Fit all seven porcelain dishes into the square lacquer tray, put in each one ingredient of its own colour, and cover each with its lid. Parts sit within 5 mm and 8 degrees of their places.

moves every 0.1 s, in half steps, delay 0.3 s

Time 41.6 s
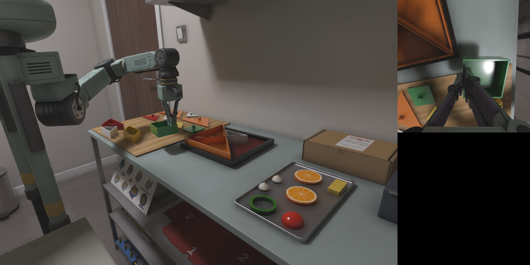C519 R474564471499600500413499451003e400514521

R623500470501526496500
R627500470501528498500
R625500469501528498500
R623500470501526498500
R618500471501526498500
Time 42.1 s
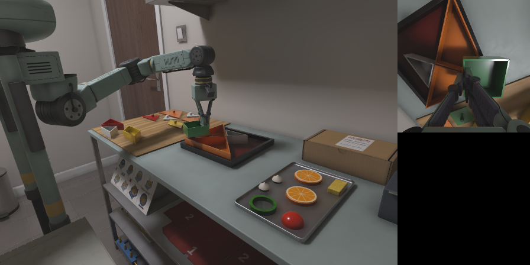C519 R503564464499600499404499472003e430515510

R603504475501522498500
R580508481501518496500
R548512491501512496500
R526516497
R510516501
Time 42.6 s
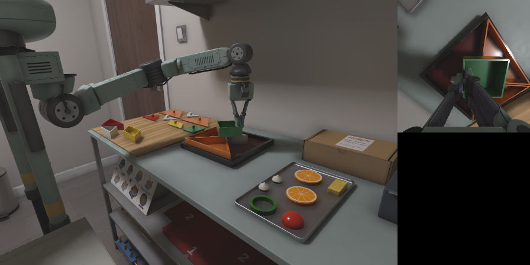C519 R537564455498600500400498497003e455517489

hold
R499502502
hold
hold
hold
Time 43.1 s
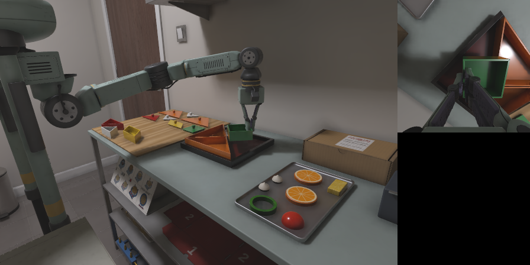C519 R544568454500600500400500503003e460519484

hold
R500502500
R500506500499502502500
R500514500
R500520500
R498526499
R498524501
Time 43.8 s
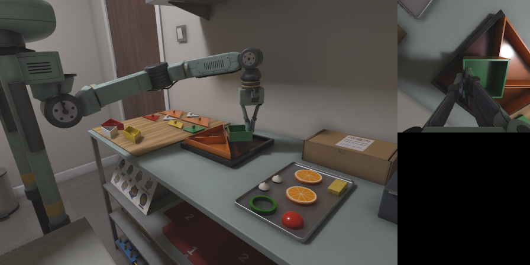C519 R544569454500600500400500503003e460519484

R498524501
R499524502
R499526502
R500524500
R500516500
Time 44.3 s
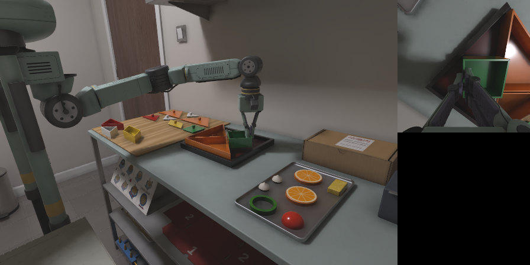C519 R544575454500600500400500503003e460522485

R500508500
hold
hold
R500502500500500500510
hold
